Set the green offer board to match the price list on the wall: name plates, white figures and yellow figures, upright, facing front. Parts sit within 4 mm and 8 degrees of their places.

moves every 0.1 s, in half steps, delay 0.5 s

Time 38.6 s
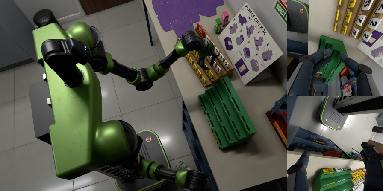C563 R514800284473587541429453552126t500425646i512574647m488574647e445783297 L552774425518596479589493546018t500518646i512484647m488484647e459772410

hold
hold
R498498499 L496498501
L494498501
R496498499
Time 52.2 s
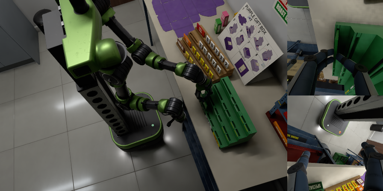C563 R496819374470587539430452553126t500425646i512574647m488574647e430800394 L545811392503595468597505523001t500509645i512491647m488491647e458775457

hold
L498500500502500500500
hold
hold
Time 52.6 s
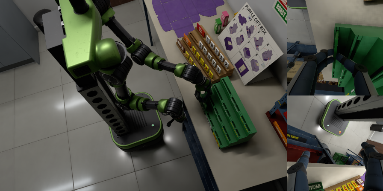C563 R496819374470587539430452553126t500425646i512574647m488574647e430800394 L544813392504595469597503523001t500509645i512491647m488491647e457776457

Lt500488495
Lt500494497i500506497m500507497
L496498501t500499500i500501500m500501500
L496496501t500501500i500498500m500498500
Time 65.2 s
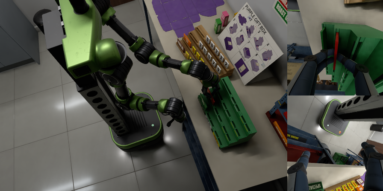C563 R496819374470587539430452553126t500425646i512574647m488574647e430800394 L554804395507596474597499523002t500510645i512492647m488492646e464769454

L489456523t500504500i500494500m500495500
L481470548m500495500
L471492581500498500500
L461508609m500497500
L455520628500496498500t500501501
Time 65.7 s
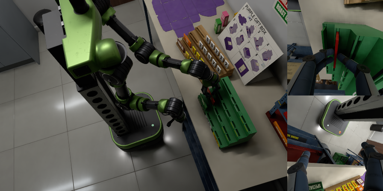C563 R496819374470587539430452553126t500425646i512574647m488574647e430800394 L554801395507596474597499523008t500513645i512489647m488489646e464769454

L453524635501494498500
L453526635501494498500
L453526635501494498500
L451526636501494498500
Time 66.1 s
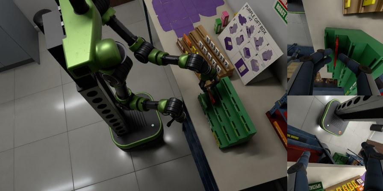C563 R496819374470587539430452553126t500425646i512574647m488574647e430800394 L551797403508596474597498523016t500517645i512484647m488484646e463772457

L451524636501492498500
L451522636501492498500
L451520636501492498500
L452518638501492498500
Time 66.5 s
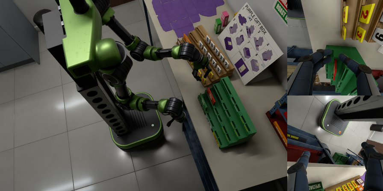C563 R496819374470587539430452553126t500425646i512574647m488574647e430800394 L545800423510596474596497526017t500518646i512483647m488483646e454784470

L452514638501492498500
L452512638501494498500
L452508638501494498500
L452508638501494498500
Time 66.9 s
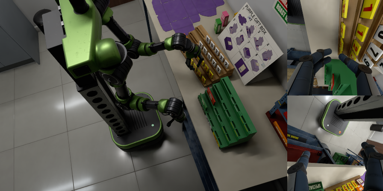C563 R496819374470587539430452553126t500425646i512574647m488574647e430800394 L537805449513596475595495530018t500518646i512483647m488483646e442792481

L453508635501494498500
L455510628
L459512617
L465514593502498500500
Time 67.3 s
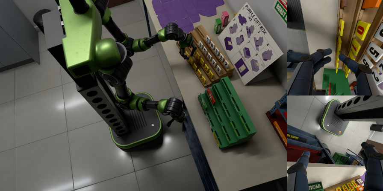C563 R496819374470587539430452553126t500425646i512574647m488574647e430800394 L530808472515596476594494534018t500518646i512483647m488483646e431797490

L476514568
L484512537
hold
hold
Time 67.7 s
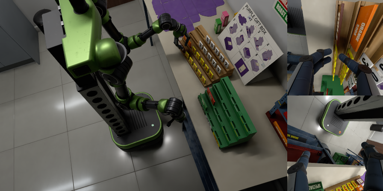C563 R496819374470587539430452553126t500425646i512574647m488574647e430800394 L523809494517596477593492537018t500518646i512483647m488483646e422799496

hold
L498498500
hold
hold
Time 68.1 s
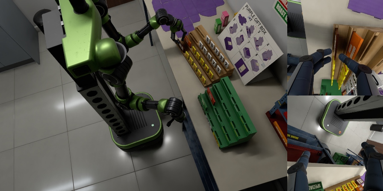C563 R496819374470587539430452553126t500425646i512574647m488574647e430800394 L519812506518596477592492538018t500518646i512483647m488483646e418800497

hold
L500516500
L502534500
L502546500
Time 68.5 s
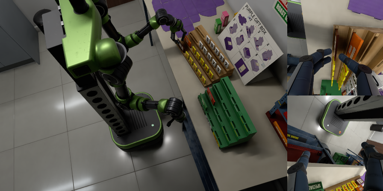C563 R496819374470587539430452553126t500425646i512574647m488574647e430800394 L519812506517596478592492538018t500518646i512483647m488483646e418800497

L500542500
L498528500
hold
hold
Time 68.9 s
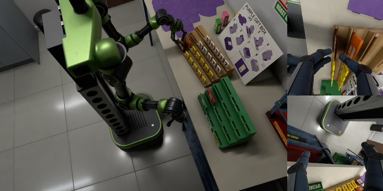C563 R496819374470587539430452553126t500425646i512574647m488574647e430800394 L519813506518596478592492538018t500518646i512483647m488483646e417800497

Lt500495500i500504500m500503501
Lt500494500i500505500m500504501
Lt500494500i500505500m500505500
Lt500494500i500505500m500506500
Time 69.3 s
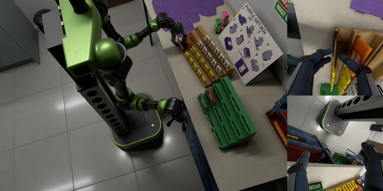C563 R496819374470587539430452553126t500425646i512574647m488574647e430800394 L519820506517596478592492538018t500518646i512483647m488483646e415800497

L498500499t500494500i500505500m500506500
Lt500494500i500506500m500506500
Lt500497499i500503499m500503499
Lt500492496i500506497m500506497
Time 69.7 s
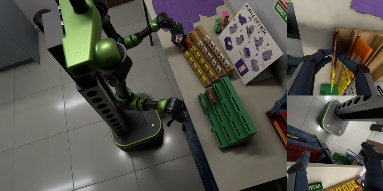C563 R496819374470587539430452553126t500425646i512574647m488574647e430800394 L519820506517596478592492538010t500513646i512487647m488486647e415800496

Lt500487493i500510495m500510495
Lt500485492i500511495m500511495
Lm500511495
L498498500t500487493
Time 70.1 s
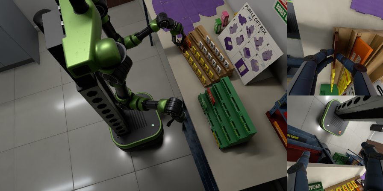C563 R496819374470587539430452553126t500425646i512574647m488574647e430800394 L519820506518596478592492538003t500510647i512490648m488490648e415800496

hold
hold
L498494500
L498476500
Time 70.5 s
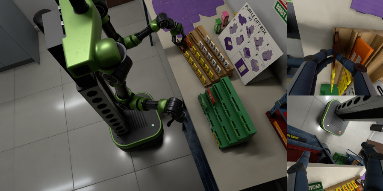C563 R496819374470587539430452553126t500425646i512574647m488574647e430800394 L519820506517596478592492538001t500508645i512490647m488490647e415800496

L498454499
L502422491498500500500
L505402478
L515396453499502502500
L527402425499504502500
L538418402499504502500
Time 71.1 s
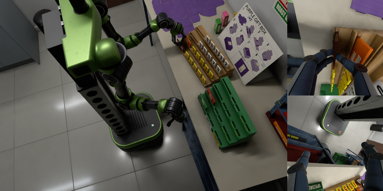C563 R496819374470587539430452553126t500425646i512574647m488574647e430800394 L519819506517596478592492538001t500508645i512490647m488491647e415800497

L546434388497506503500
L549450381497506503500
L552462378497506503500
L554470375497506503500
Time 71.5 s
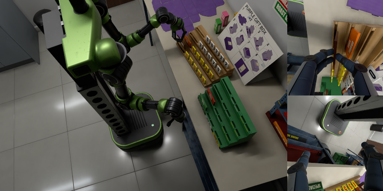C563 R496819374470587539430452553126t500425646i512574647m488574647e430800394 L520805503517596477592493537001t500508645i512490647m488491647e422799497

L554476375497506503500
L553478374496506501500
L553482374496506501500
L555482373496506501500
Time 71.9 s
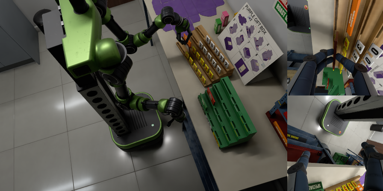C563 R496819374470587539430452553126t500425646i512574647m488574647e430800394 L527793485515596475594495535001t500508645i512490647m488491647e436796494

L555484373497506503500
L554484375497506503500
L554484375497506503500
L554484375496506501500
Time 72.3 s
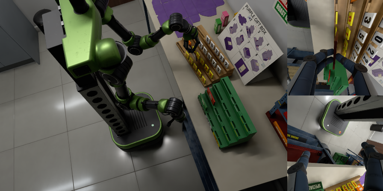C563 R496819374470587539430452553126t500425646i512574647m488574647e430800394 L536789464512596474595497532001t500508645i512490647m488491647e448791486

L553484374496506501500
L553484374496506501500
L552486376
L549490383498502500500
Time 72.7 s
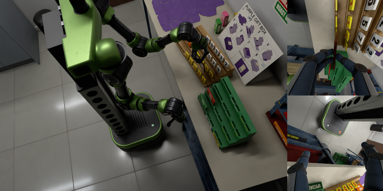C563 R496819374470587539430452553126t500425646i512574647m488574647e430800394 L546786442509596472596499528001t500508645i512490647m488491647e457783477

L544496394498502500500
L535502417
L525508442t500488495i500511495
L513508470
